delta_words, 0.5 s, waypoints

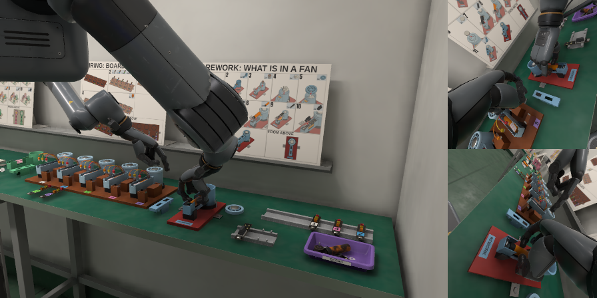R -76 373 877, 9 99 14, -79 -1 61, 5, tips 17 30 108, 25 57 109, 6 45 64, -14 43 56. L -229 289 922, 0 100 0, -85 0 -52, 0, tips 35 -77 94, 30 -110 121, 6 -40 65, -13 -38 59. Base. Camera 418, 1 23 97, 100 -2 0

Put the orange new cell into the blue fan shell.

R left 1 down 4 open 4t500497500i500502500m500500500r500500500 L right 0t500500500i500500500m500500500r500500500 B500500500
